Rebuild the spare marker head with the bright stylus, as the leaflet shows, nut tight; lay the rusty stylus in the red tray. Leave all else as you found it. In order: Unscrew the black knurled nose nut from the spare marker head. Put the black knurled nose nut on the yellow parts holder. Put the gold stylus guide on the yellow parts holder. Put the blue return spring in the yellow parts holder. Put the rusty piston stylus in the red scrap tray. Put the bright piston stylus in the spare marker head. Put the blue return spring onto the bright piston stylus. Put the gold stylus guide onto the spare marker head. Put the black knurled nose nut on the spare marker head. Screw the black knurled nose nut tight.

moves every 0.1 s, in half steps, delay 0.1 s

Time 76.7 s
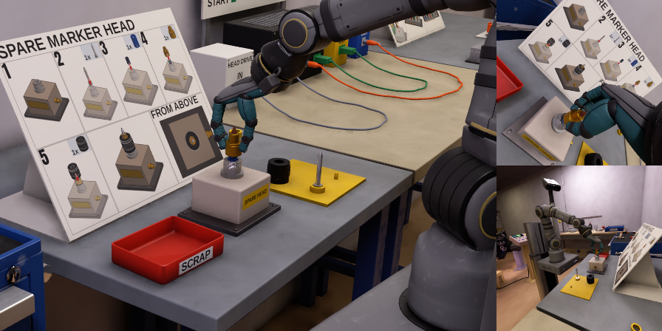C520 R503602549500600500416500555018t512522605i521552606m505553605e587529494

R499444502t502511497i498492498
R501434503t502513497m500494498
R503420507
R510416518
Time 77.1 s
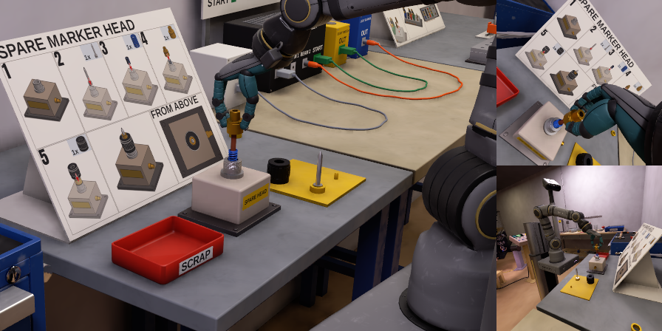C520 R503592549500600501416500555018t512522605i520552606m505552605e590529494

R528448549e514506516
R548494581
R560530603
R563542612
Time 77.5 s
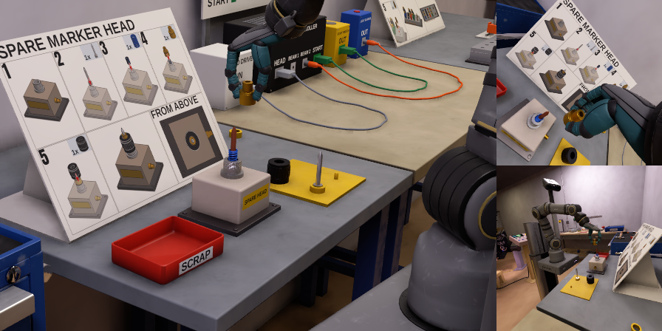C520 R509585558500600500416500555018t512522605i520552606m505552605e592530496

R564548611e511520560
R563554609e521530571
R562562607e527540577
R560570603e525546576
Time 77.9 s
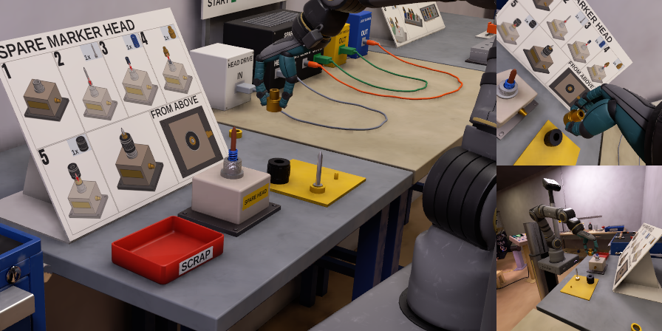C520 R520593577500600500416500554018t512522605i520552606m505552605e594533506

R555580595e524552573
R550590585e522554569
R539598568e518554561
R530600550e514550552
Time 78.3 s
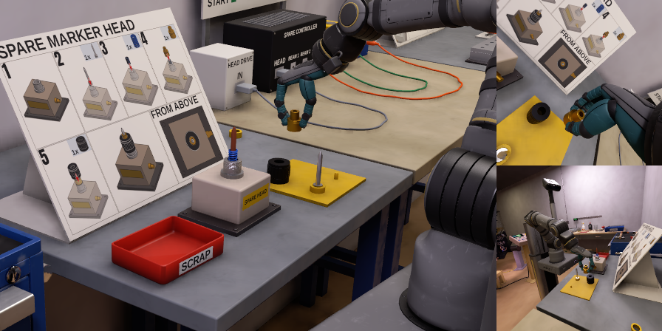C520 R530608593500600500416500554018t512522605i520552606m505552605e598542519

R517586530e508538539
R506566513e505526525
R501544503e500514514
R500530500e500508507
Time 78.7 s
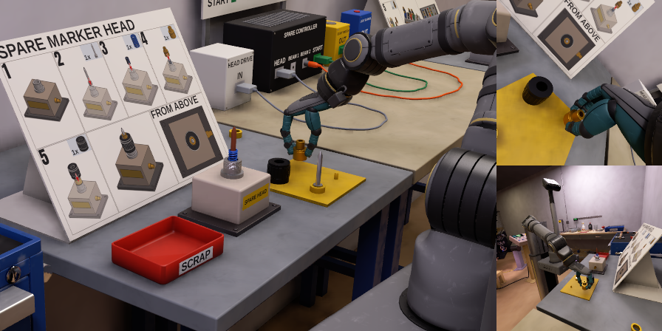C520 R532622599500600500416500554018t512522605i520552606m505552605e600550527

R500518500
R498512499
hold
hold
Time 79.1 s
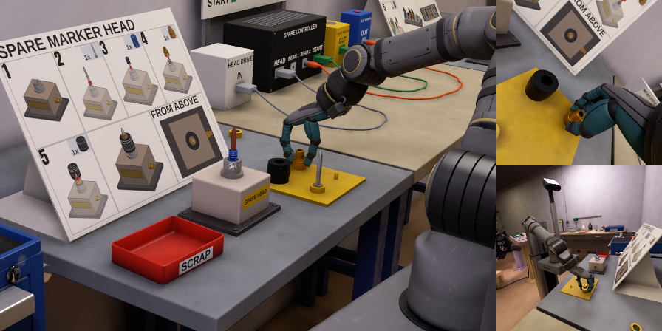C520 R533626599500600500416500555018t512522605i520552606m505552605e600551528

hold
Rt500510498i499494498m500496499
R499498502t500503499i500498499m500499499
R499494502t500499500i500501500m500501500
R499486502i500502500m500501500
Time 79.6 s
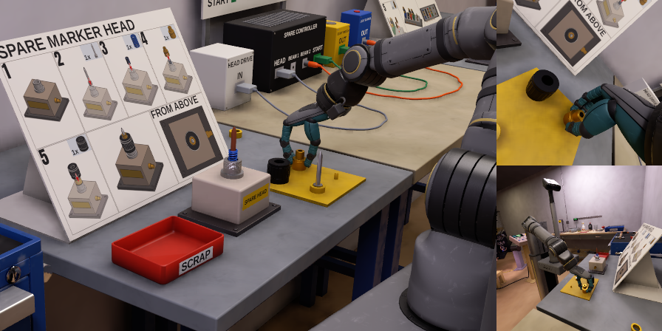C520 R533626598500600500416500555018t512521605i521552606m505552605e600551528

R500472500t500499500i499502500m500502500
R498458499t500498500i500502500m500502500
R496432495m500502500
R493408488t501500500i500504500m500502500
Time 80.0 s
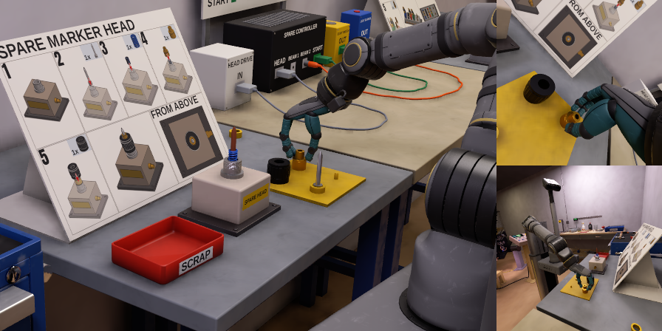C520 R532622599500600500416500555022t512519605i520554606m505554605e600550527

R484392473t501503500
R473386457i499502500
R462392437
R455402426i500499499
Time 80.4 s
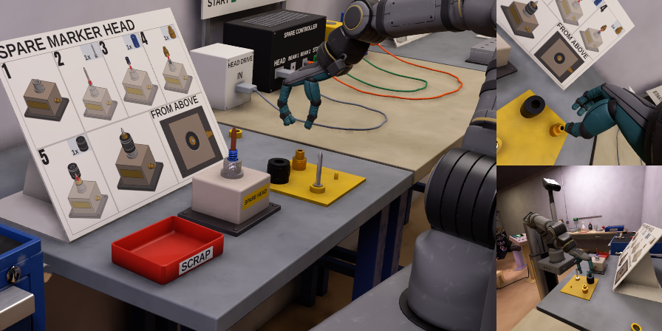C520 R530604595500600501416500555024t513520605i520557606m505556605e599543520

R450414415
R445424408
R441436400m501500500
R436446397
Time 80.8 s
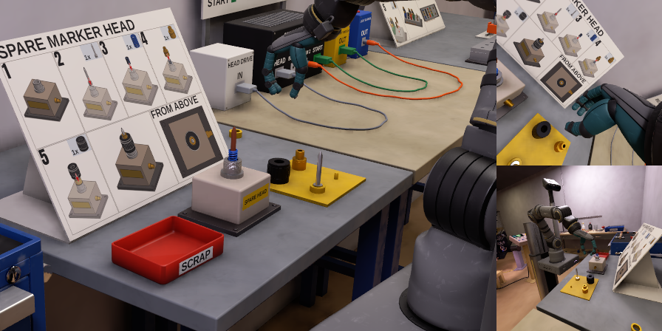C520 R522588580500600501416500555022t513522605i520556605m505556605e595534508

R434460393
R435474391
R438500393
R445528405
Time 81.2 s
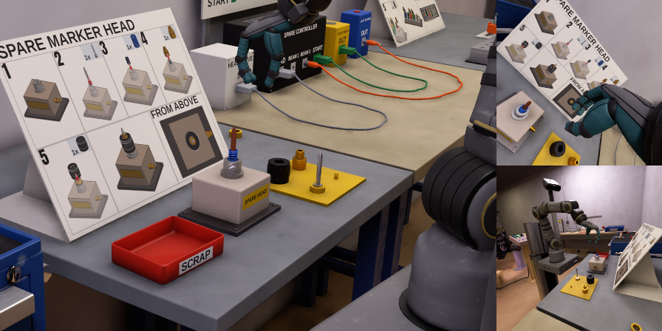C520 R510580562500600501416500555022t513522605i520556605m506556605e591530496

R463570436
R480598468
R495604492
R499588502
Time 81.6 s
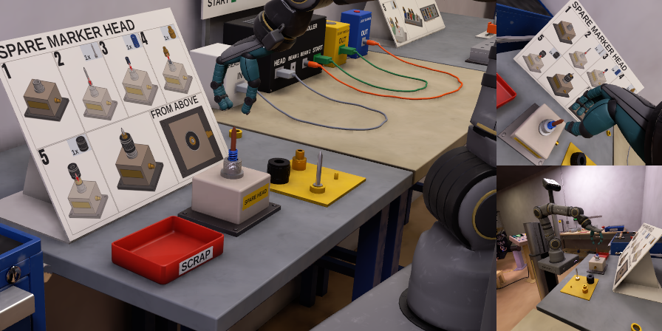C520 R503590549501600501416500555022t513522605i520556605m506556605e590529493

R501564503
R501544503
R502528501
R500518500
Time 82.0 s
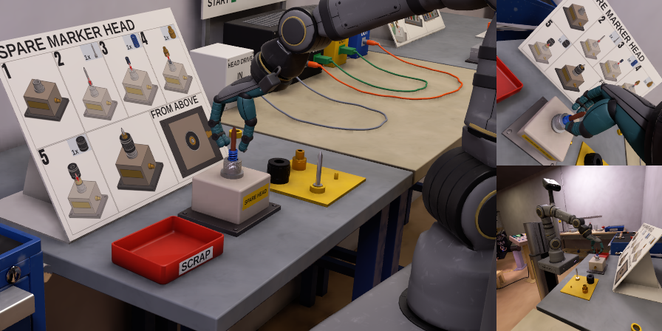C520 R503603549500600500416500555022t513522605i520556605m506556605e585528493

hold
R499504502
hold
hold
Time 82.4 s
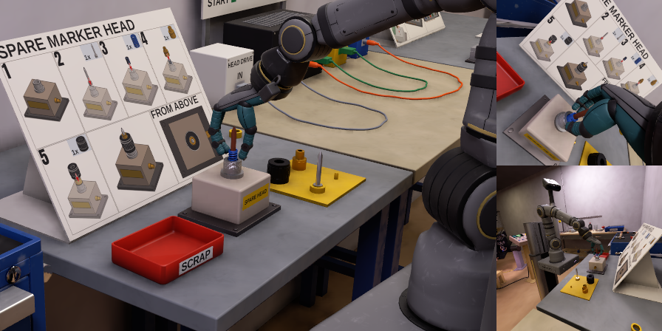C520 R503605549500600500416500555022t513522605i520556605m506556605e584528493

hold
Rt500504500i500498500m500497500
Rt500506500i500496500m500495500
Rm500495500
Rt500505500i500496500m500495500
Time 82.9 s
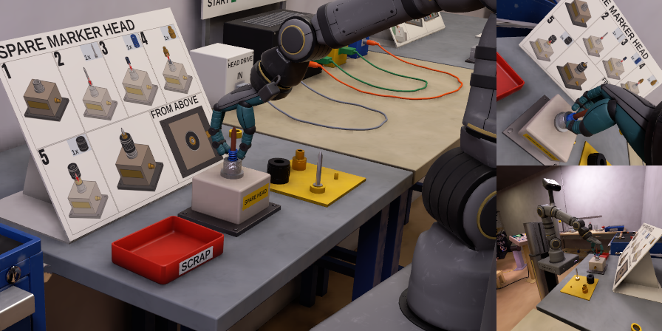C520 R503605549500600500416500555016t513525605i520554605m506553605e584528493

Rt500505500i500496500m500495500
Rt500505500i500496500m500495500
Rt500500499i500496500m500499499
Ri500495500
